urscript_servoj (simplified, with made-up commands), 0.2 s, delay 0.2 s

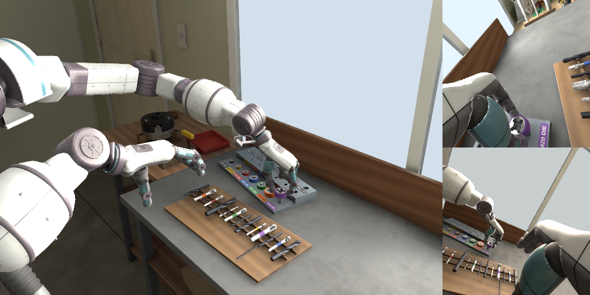R joints 93 34 -73 126 -134 53 -134, 578 162 282, 12 38 -92, 58 72 37, 119, tips 21 -14 152, 30 130 154, 6 130 154. L joints 63 73 -51 92 63 -45 21, 730 559 65, 0 1 -100, -100 1 0, 21, tips 21 -28 153, 23 -83 154, 9 -55 78. Torso joints 475. Base. Camera 1068 -556 790, -40 81 -44, 91 42 -5
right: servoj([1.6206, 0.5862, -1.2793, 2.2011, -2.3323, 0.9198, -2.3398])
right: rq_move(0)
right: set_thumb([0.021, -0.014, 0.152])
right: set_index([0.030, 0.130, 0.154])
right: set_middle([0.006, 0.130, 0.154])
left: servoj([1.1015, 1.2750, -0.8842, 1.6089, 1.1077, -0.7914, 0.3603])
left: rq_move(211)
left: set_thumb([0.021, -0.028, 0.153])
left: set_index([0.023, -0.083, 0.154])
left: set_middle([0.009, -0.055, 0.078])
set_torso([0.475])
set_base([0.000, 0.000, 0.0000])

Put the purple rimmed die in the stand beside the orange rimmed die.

right: set_middle([0.006, 0.130, 0.155])
left: servoj([1.0989, 1.2723, -0.8848, 1.6044, 1.1160, -0.7905, 0.3559])
left: rq_move(244)
left: set_thumb([0.023, -0.048, 0.148])
left: set_index([0.026, -0.066, 0.149])
set_base([0.000, 0.000, 0.0001])
